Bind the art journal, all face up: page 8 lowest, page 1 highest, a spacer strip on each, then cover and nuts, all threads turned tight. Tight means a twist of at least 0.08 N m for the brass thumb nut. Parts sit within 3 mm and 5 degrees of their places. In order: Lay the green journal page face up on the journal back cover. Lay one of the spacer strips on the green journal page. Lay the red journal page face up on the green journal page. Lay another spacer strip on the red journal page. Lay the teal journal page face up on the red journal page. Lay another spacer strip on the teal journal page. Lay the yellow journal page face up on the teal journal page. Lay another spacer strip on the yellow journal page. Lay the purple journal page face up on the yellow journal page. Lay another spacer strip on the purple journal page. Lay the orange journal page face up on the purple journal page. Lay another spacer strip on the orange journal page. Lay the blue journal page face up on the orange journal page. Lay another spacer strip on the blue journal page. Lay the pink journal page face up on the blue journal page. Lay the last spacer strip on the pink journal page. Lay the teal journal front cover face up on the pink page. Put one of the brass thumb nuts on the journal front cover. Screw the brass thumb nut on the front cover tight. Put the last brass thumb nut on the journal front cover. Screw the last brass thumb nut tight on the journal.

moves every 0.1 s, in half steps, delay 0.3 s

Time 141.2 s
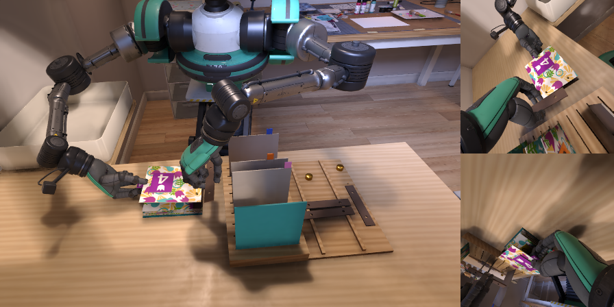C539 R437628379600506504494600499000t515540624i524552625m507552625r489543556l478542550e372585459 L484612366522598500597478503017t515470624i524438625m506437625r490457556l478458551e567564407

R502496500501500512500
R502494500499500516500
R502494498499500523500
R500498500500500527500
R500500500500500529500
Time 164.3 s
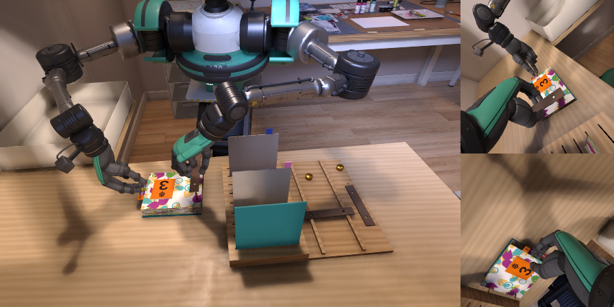C539 R431626380580560503440579506011t515534624i524560625m507560625r490541563l478540556e372572453 L472616379499600500600501499017t515469624i523437625m507437625r490458556l478458551e573573410

R492474512493498508500r500500502l501500501 L500502500
hold
Rl500500501
hold
L502500500
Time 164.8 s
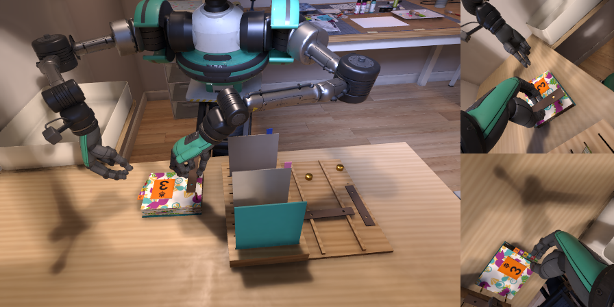C539 R427618383574567500433574500011t515534624i523560625m507560625r490541566l479540558e369568458 L472618379498600500600502498017t515469624i523437625m507437625r490458556l478458551e573574410

Rr500499500 L506510501500498500500
L512522499500496500500
L510526500
L506522499
R500498500 L500516500t502487497i500507498m499507498r500499499
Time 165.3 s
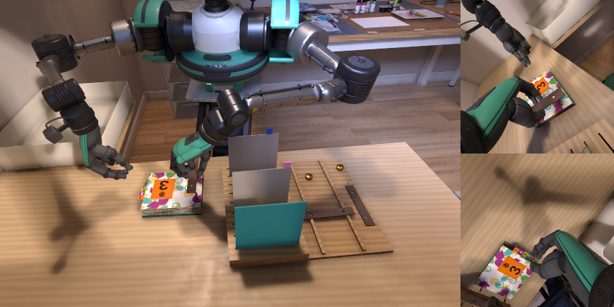C539 R427618383574567500433574500011t515534624i523560625m507560625r490540566l478540559e369568458 L473619379498600500600502499017t515469624i523437625m507437625r490458556l478458551e574575411

L500512500
L500508500
L500508500
L498510500
L498510500
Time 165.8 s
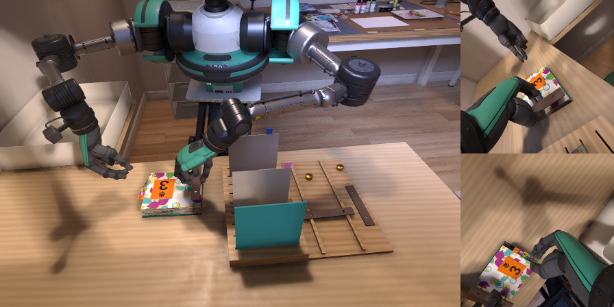C539 R427618383574567500433574500011t515534624i523560625m507560625r490540566l478540559e369568458 L474624379498600500600502500017t516469624i524437625m506437625r490457556l478458551e575577411

L500508500
L502504500
hold
L502500502
L501500504
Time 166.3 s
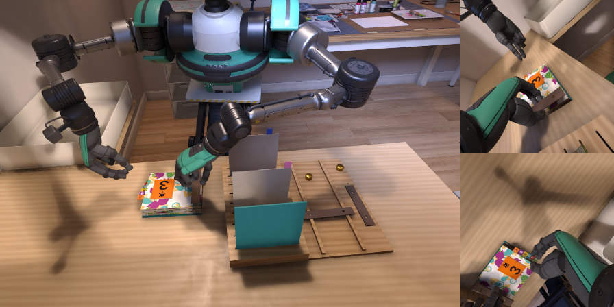C539 R427618383574567500433574500011t515534624i523560625m507560625r490540566l478540559e369568458 L474627379498600500600502500017t516470624i524437625m506437625r490457555l478458551e574578411

hold
L498502502
L498504498
L500508498
L502510500e500496500
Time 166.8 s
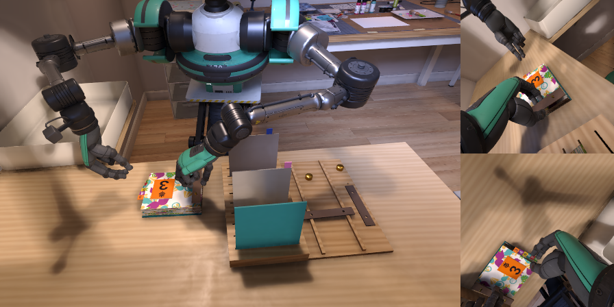C539 R427618383574567500433574500011t515534624i523560625m507560625r490540566l478540559e369568458 L474627379498600500600502500017t516470624i524437625m506437625r490457555l478458551e575578411

hold
hold
hold
hold
L500500500t501490497i499505499m499505498
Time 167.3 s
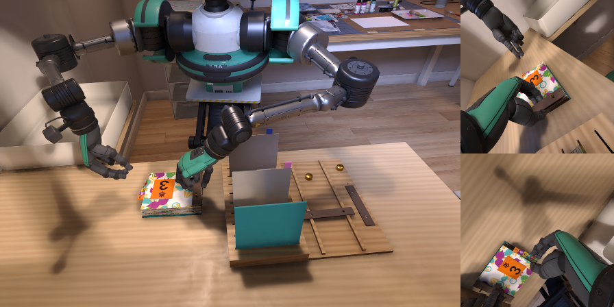C539 R427618383574567500433574500011t515534624i523560625m507560625r490540566l478540559e369568458 L474629379498600500600502500017t516470624i524437625m506437625r490457555l478458551e574577411

Lt500497499i500502499m500502499
Lt500501500i500499500m500499500
Lt500501500
Lt500501500i500498500m500498500
Lt500502500i500497500m500497500
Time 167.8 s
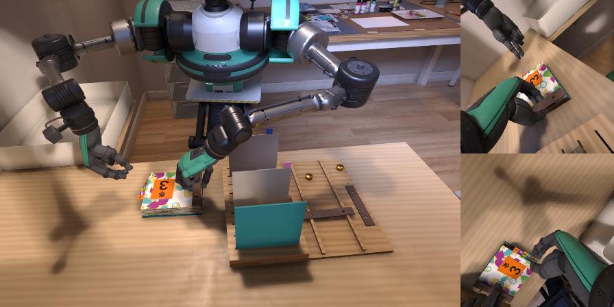C539 R427618383574567500433574500011t515534624i523560625m507560625r490540566l478540559e369568458 L474629379498600500600502500019t516471624i524437625m506437625r490457555l478458551e574577411

Lt500503500i500497500m500496500
hold
Li500499500r500500501
Li500501500
R502498500 Li500501500
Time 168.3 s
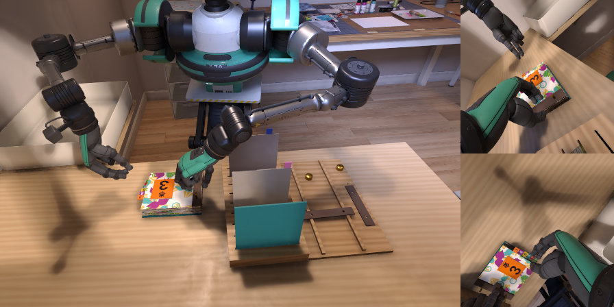C539 R427618383574567500433574500011t515534624i523560625m507560625r490540566l478540559e369568458 L474629379498600500600502500026t516474625i525433625m506433625r490457555l478458551e574577411

R509494502497494503500 Lr500502503l500500502
R519486504493488506500 L500498502i500499500r500502504l501502505
R534476505490480510500 L500486500r500500504
R546468506486474513500 L500470500i499499500r500500503l500501503
R553464507483468516500 L502444500500498500500r500500503l500500502
R555462509483466516500 L506422499500496500500t499500500
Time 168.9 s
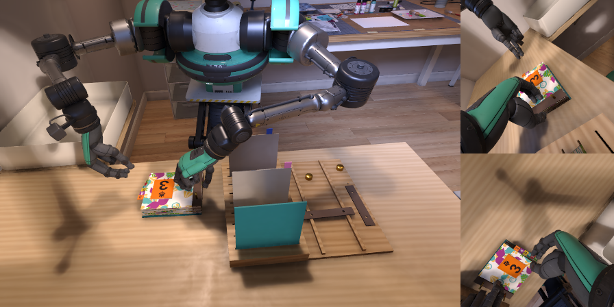C539 R429616383573569502431573494011t515534624i523560625m507560625r490540566l478540559e370567457 L474629379498600500600502500027t516475625i525433625m506432625r490459560l479459554e575577411

R555462509483466516500 L516404497500488500500r500500502l500500502
R557462508481468516500 L525398495500478500500r500500502e524452507
R557462508481468516500 L537396490500470500500e534446513
R557462510483466516500 L545400488500466500500r500500502l500501501
R557462510483466516500 L554414486500462500500r500501501
